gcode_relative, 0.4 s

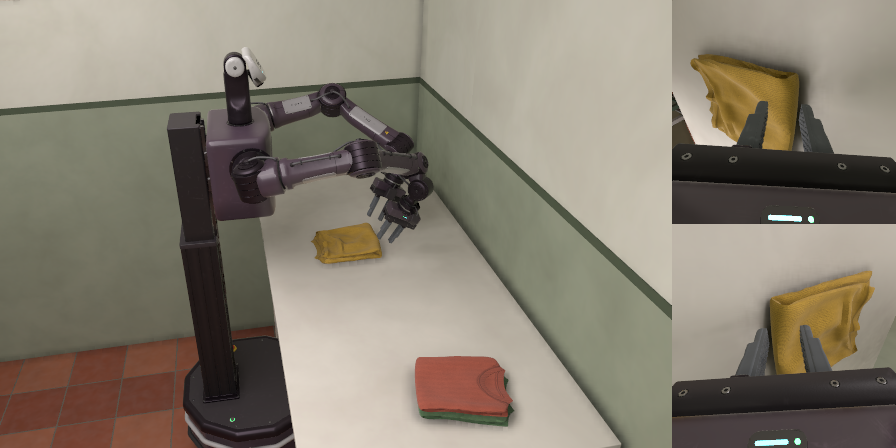R 486 -77 70, -48 15 -87, -88 -3 48, 33. L 485 73 71, -48 -14 -87, 88 -3 -48, 34. Base. Camera 66 -1735 1087, 13 86 -49, 99 -17 -2

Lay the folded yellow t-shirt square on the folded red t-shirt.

T1 G91 G1 X0.9 Y-0.1 Z-9.8 A-0.5 B1.0 C0.5 S33.3
T2 G91 G1 X1.0 Y-0.2 Z-9.8 A0.2 B1.1 C0.0 S32.4
